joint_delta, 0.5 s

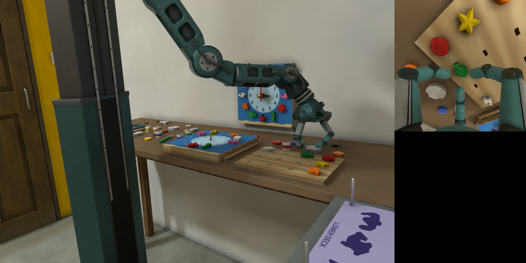R joints -31 25 60 -22 -50 -143, 520 229 44, -1 1 -100, -100 -6 1, 41, tips 0 -29 136, 25 14 136, -24 14 136. Torso joints 795. Base. Camera 524 -734 325, -36 90 -22, 93 36 -6

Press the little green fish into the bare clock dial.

R500505475490521512499t500500500i500500500m500500499 B500500500
